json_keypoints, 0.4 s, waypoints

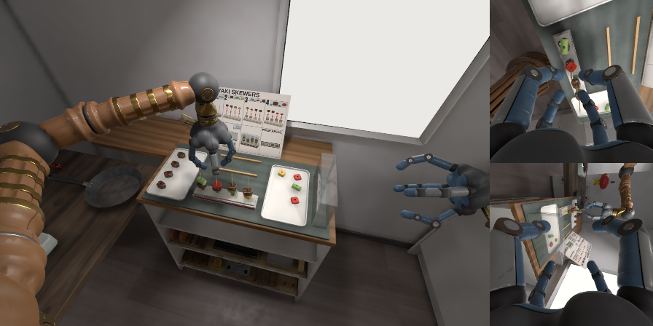R 562 -392 260, 12 94 -33, 73 14 67, 112, tips 0 -66 179, 66 0 179, 0 66 178, -66 0 178. L 661 186 199, 0 0 -100, 94 35 0, 46, tips 0 33 179, 33 0 179, 0 -33 179, -33 0 179. Base. Head 7 45. Camera 118 8 759, 70 9 -71, 12 -99 0
{"right": {"points": [547.3, -504.4, 299.4, 513.4, -401.1, 216.1, 609.7, -382.7, 304.1], "thumb": [0.0, -65.5, 178.6], "index": [65.8, 0.0, 178.7], "middle": [0.0, 65.8, 178.4], "ring": [-65.8, 0.0, 178.4]}, "left": {"points": [661.2, 185.7, 319.0, 691.9, 197.9, 199.0, 630.0, 174.7, 199.1], "thumb": [0.0, 32.9, 178.9], "index": [32.7, 0.3, 179.0], "middle": [0.2, -32.8, 179.0], "ring": [-32.7, -0.1, 178.7]}, "base": [0.0, 0.0, 0.000], "head": [0.121, 0.779]}

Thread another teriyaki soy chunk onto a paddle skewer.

{"right": {"points": [547.0, -504.2, 299.6, 513.0, -400.9, 216.1, 609.6, -382.4, 304.5], "thumb": [0.0, -65.2, 178.6], "index": [66.1, 0.0, 178.4], "middle": [0.0, 66.1, 178.4], "ring": [-66.1, 0.0, 178.4]}, "left": {"points": [669.4, 329.5, 313.0, 696.8, 347.5, 193.0, 640.9, 312.2, 193.1], "thumb": [0.0, 33.0, 178.9], "index": [32.9, 0.3, 178.9], "middle": [0.2, -32.9, 178.9], "ring": [-32.9, -0.1, 178.7]}}
